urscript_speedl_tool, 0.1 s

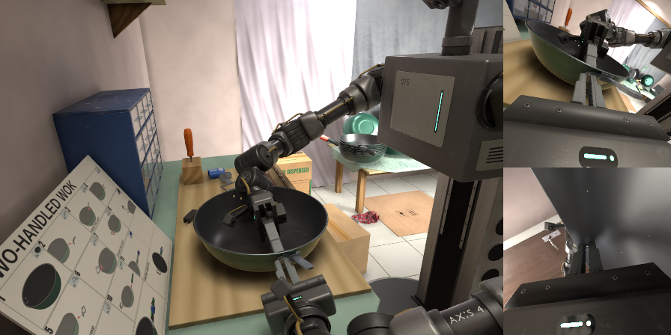R 35 389 520, 22 29 -93, 11 94 31, 8. L 43 401 490, -16 -1 99, 96 -23 15, 7. Base. Camera 475, -2 36 93, 100 5 0

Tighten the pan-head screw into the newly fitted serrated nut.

speedl(in_tool([0.000, 0.000, 0.000, 0.00, 0.00, 0.00]), a=5) # right
rq_move(202) # right
speedl(in_tool([0.000, 0.000, 0.000, 0.00, 0.00, 0.00]), a=5) # left
rq_move(255) # left
set_base([0.000, 0.000, 0.00])
